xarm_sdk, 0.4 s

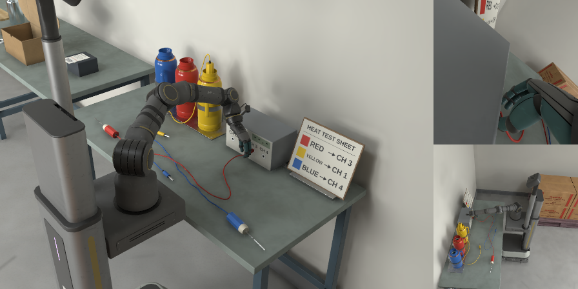R 559 36 60, 5 -2 -100, -31 -95 0, 25, tips 13 20 105, 18 58 106, 4 59 105. Base. Camera -561 -1078 1083, 56 64 -53, 75 -66 1
arm.set_servo_cartesian([559.1, 35.8, 60.5, 180.0, -3.2, -17.9])
arm.set_gripper_position(268)
arm.move_thumb(12.7, 20.5, 104.6)
arm.move_index(18.0, 58.4, 105.6)
arm.move_middle(3.5, 58.5, 105.3)
base.move(0.0, 0.0, 0.0)

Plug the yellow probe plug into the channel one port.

arm.set_servo_cartesian([530.6, 51.9, 108.4, 181.1, -6.8, -9.2])
arm.set_gripper_position(266)
arm.move_thumb(12.6, 20.6, 104.6)
arm.move_index(18.0, 58.1, 105.8)
arm.move_middle(3.6, 58.4, 105.4)
